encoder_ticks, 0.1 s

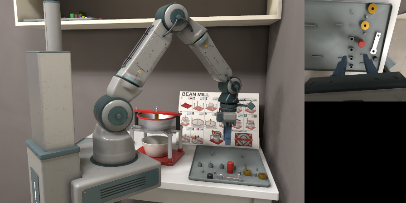R joints 13 29 -1 111 2 40 27, 518 -110 134, 0 1 -100, -67 -74 0, 42. Torso joints 488. Base. Camera -402 -861 495, 58 80 -17, 81 -59 0
2191,2380,2033,3309,2066,2506,2355,42,488,0,0,2048

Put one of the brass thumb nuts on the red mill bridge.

2244,2456,2037,3257,2063,2483,2284,42,488,0,0,2048
